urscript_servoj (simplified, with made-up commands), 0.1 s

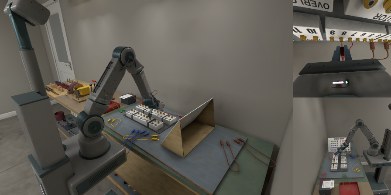R joints 9 32 2 124 -32 -30 14, 635 -12 96, 76 18 -62, -23 97 -1, 12. Torso joints 488. Base. Camera -260 -674 629, 69 62 -36, 65 -75 -4
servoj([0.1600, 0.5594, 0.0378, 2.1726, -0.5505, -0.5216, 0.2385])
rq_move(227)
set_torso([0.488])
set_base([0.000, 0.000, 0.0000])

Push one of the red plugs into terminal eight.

servoj([0.1548, 0.5716, 0.0320, 2.1732, -0.5408, -0.5346, 0.2287])
rq_move(255)
set_base([0.000, 0.000, -0.0004])
